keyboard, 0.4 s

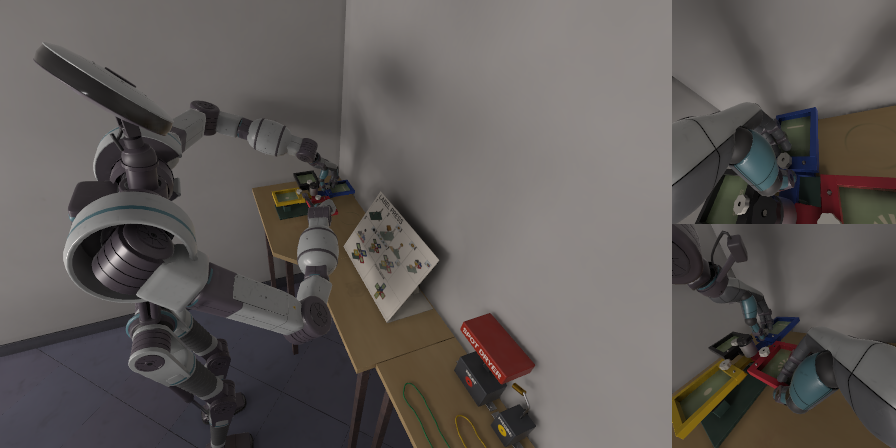R -65 925 1253, -48 67 57, 76 0 65, 1, tips 24 41 153, 27 70 155, 9 56 78. L -12 905 1448, 0 100 0, -67 0 -74, 34, tips 22 -31 153, 34 -85 154, 9 -85 155. Base. Camera 1019, 2 62 78, 100 -3 0

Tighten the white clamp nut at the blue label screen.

R> x1 L> a1 w1 q44
